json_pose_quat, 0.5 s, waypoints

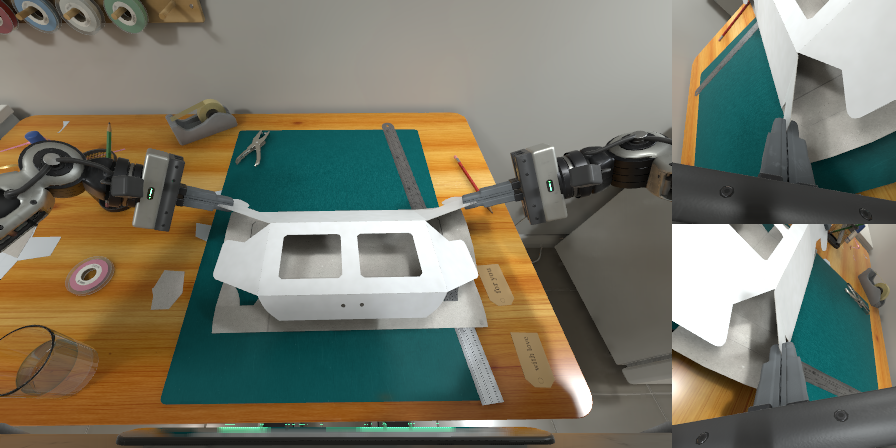R 426 -228 843, 7 87 -50, 61 35 71, 0. L 424 188 839, 20 -81 -56, -62 34 -71, 0. Base. Head 0 54. Camera 113 0 1215, 58 0 -81, 0 -100 0
{"right": {"position": [0.426, -0.228, 0.843], "rotation": [0.134, -0.297, -0.812, -0.484], "gripper": 0.000}, "left": {"position": [0.424, 0.188, 0.839], "rotation": [0.073, 0.339, -0.815, 0.465], "gripper": 0.000}, "base": [0.000, 0.000, 0.000], "head": [-0.002, 0.951]}

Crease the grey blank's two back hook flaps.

{"right": {"position": [0.426, -0.240, 0.859], "rotation": [0.299, -0.526, -0.641, -0.473], "gripper": 0.001}, "left": {"position": [0.418, 0.182, 0.853], "rotation": [0.253, 0.565, -0.648, 0.443]}, "base": [-0.001, 0.000, 0.000]}
